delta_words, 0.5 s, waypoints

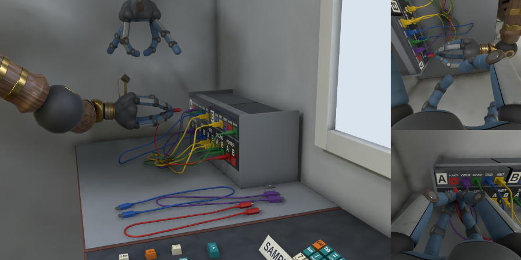R -103 262 1382, 96 8 26, 13 71 -70, 1, tips 0 -12 179, 11 1 178, 0 9 180, -9 1 179. L -172 70 1329, 0 100 0, -59 0 -81, 24, tips 0 22 162, 146 0 157, 0 -21 163, -145 0 158. Base. Camera 1209, -1 23 97, 100 3 0

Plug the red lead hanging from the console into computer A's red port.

R right 10 away 4 tipaway 0 close 1t500507496i489499494m500486492r512499493 L left 1 tipaway 0t500500500i500500500m500500500r500500500 B500500500
